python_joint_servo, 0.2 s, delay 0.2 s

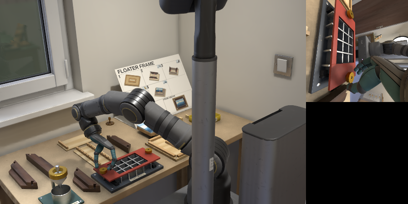R joints -30 53 -26 65 26 112 141, 426 147 71, -27 42 -87, -83 -55 0, 37, tips 12 14 104, 17 63 105, 3 64 105. Torso joints 522. Base. Camera -564 708 749, 72 -58 -36, -64 -77 -4
arm.servo_j([-0.520, 0.928, -0.450, 1.134, 0.449, 1.960, 2.453])
arm.gripper.move(0.037)
arm.move_thumb(0.012, 0.014, 0.104)
arm.move_index(0.017, 0.063, 0.105)
arm.move_middle(0.003, 0.064, 0.105)
torso.move(0.522)
base.move(0.000, 0.000, 0.000)

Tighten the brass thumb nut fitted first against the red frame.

arm.servo_j([-0.611, 0.926, -0.458, 1.051, 0.029, 1.901, 1.993])
arm.move_thumb(0.012, 0.015, 0.105)
arm.move_index(0.017, 0.064, 0.105)
